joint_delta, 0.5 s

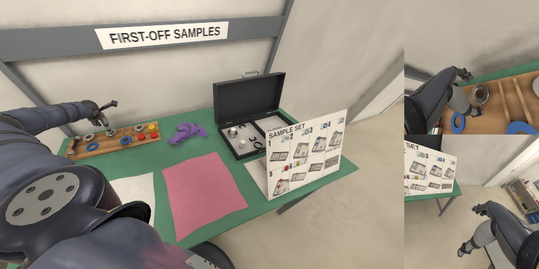R joints 1 77 46 115 84 -103 16, 386 -471 1225, 0 0 -100, 100 0 0, 96, tips 15 -12 123, 21 106 124, 4 106 125, -13 107 122, -28 104 102. L joints 83 96 -111 67 67 -40 63, 331 814 917, 0 -1 -100, -32 -95 1, 78, tips 15 -1 125, 24 -93 125, 7 -93 125, -10 -40 66, -21 -39 59. Torso joints 749. Base. Head 32 46. Camera 119 42 1461, 59 36 -72, 52 -85 0

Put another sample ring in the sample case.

R500501500500500500500500 L496496496493501506507501t500500500i500500500r500500500l500500499 B500500500
